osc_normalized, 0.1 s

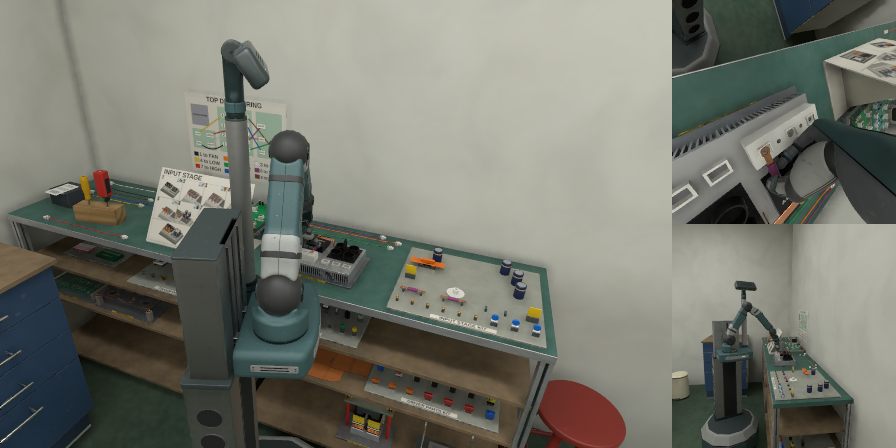R 115 507 84, 61 30 -73, -79 29 -54, 6, tips 15 31 124, 16 60 125, 7 43 73. Base. Camera 180 -843 867, 1 89 -45, 100 1 4

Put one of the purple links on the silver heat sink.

[-0.012, -0.012, 0.028, 0.000, 0.002, 0.015, 0.81, 0.000, 0.000, 0.000, 0.000, 0.000, 0.000, 0.000, 0.000, 0.000, 0.000, 0.000, 0.000]
